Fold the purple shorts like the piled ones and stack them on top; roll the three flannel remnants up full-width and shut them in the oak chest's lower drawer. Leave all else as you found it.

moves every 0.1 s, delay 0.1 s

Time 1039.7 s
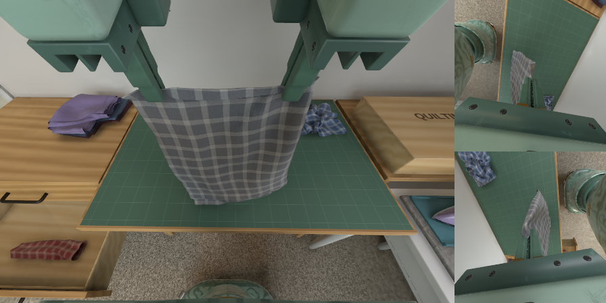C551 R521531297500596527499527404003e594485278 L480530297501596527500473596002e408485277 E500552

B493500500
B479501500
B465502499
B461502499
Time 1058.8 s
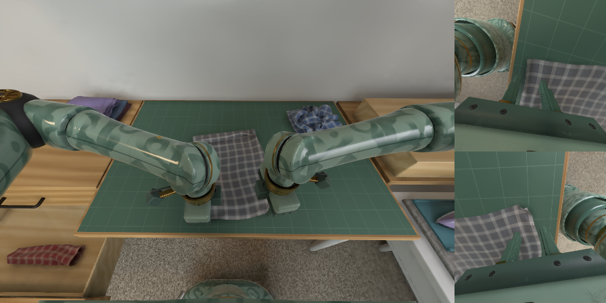C551 R529613292500600500519500402040e600543296 L488613288500600500499500600038e418546303 E500552

R501518497 L500517500
R500518498500499500500 L500516500
R500512500 L500509500
hold
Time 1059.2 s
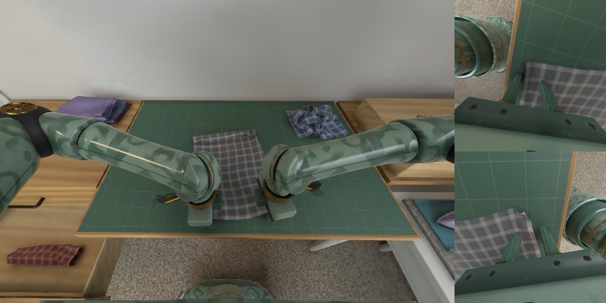C551 R529620291500600500520500402039e600549296 L488620289500600500497500600038e418551302 E500552

L500502500
hold
R500502500500500500493 L500502499499500500494
hold
hold
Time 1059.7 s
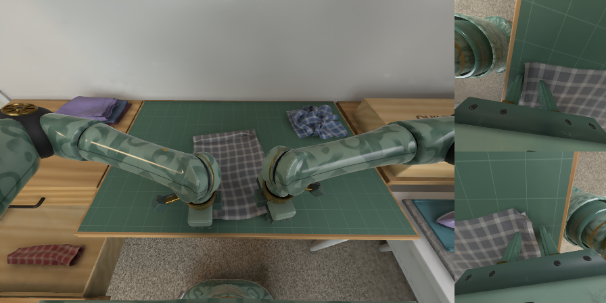C551 R529620291500600501521501402033e600549296 L488620289500600501497499600032e418552302 E500552

hold
R501501499499500500492 L500502499500500500492
hold
R501502498499500500497
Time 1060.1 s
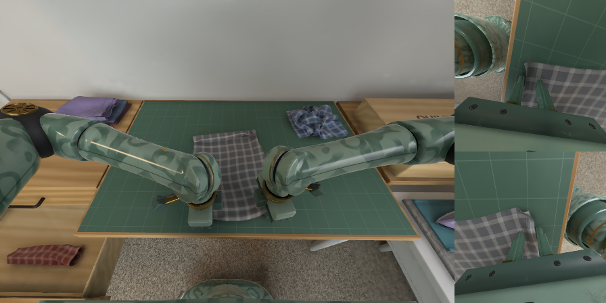C551 R529620291499600501521501402025e601549296 L488620289500600501497499600025e418552302 E500552

hold
L499501498499500500497
L500501498499500500496
hold
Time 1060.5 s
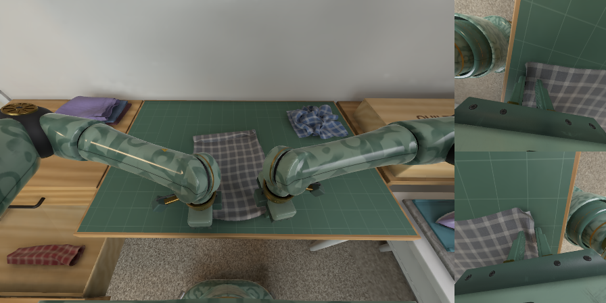C551 R529620291499600501521501402022e601549296 L488620289500600501497499600021e418552302 E500552

R500501498499500499491 L500501498499500500493
hold
hold
R501502499499501500496 L499502499499499500495
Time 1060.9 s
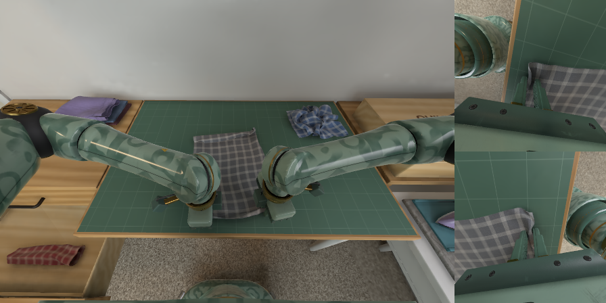C551 R529620291500600501521501402014e600549296 L488620289500600501497499600015e418552302 E500552

Le499505498
R501502499499500500497 L499502500499500500497
hold
R501502498499500500506 L499502500500500501503
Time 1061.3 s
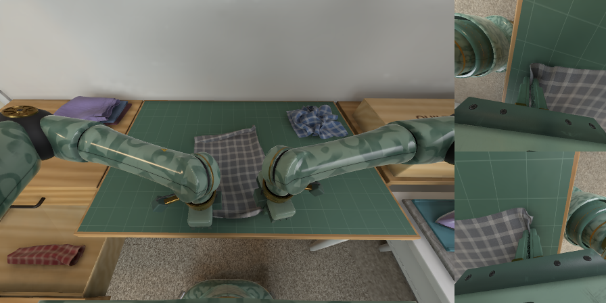C551 R529621292500600500521500402003e600549296 L488620289501600500497500600006e418553302 E500552

hold
hold
R500502500500500499492 L499502501500500500492
hold
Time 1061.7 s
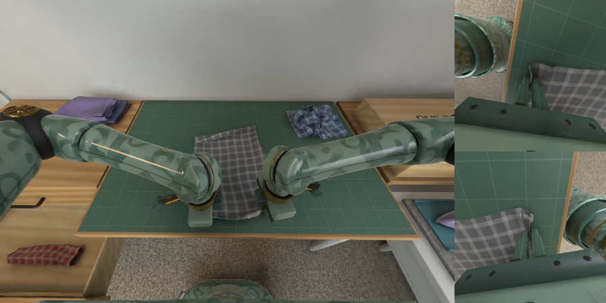C551 R529621291499600500521500402004e601549296 L488620289500600500497500600007e418553302 E500552

hold
hold
R499490509501502501500 L499491508502498500500
R498479518503503501500 L498479515503496501500
